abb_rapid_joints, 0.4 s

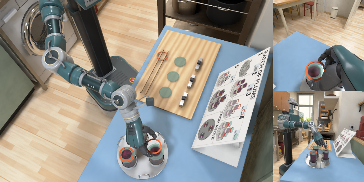R joints 75 32 -71 55 41 -57 93, 813 -249 147, 40 32 -86, 61 -79 -1, 38, tips 15 11 125, 15 83 126, 6 44 72, -10 40 64, -21 39 59. Torso joints 659. Camera 1069 -418 1052, -45 26 -85, 63 77 -10
MoveAbsJ [75.1,31.9,-71.2,54.9,41.0,-56.5,93.3], vmax, fine, tool0;
g_MoveTo 37.8;
Set_thumb [15.0,10.6,124.5];
Set_index [14.6,82.9,125.6];
Set_middle [6.4,43.9,72.1];
Set_ring [-9.7,40.2,64.4];
Set_little [-21.4,39.0,58.5];
Set_torso [659.0];

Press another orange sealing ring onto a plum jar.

MoveAbsJ [74.3,30.2,-71.3,51.4,38.9,-54.7,95.0], vmax, fine, tool0;
g_MoveTo 36.8;
Set_thumb [15.0,11.3,124.5];
Set_index [14.6,82.2,125.6];
Set_middle [6.4,43.9,72.0];
Set_ring [-9.7,40.3,64.2];
Set_little [-21.2,39.1,58.5];
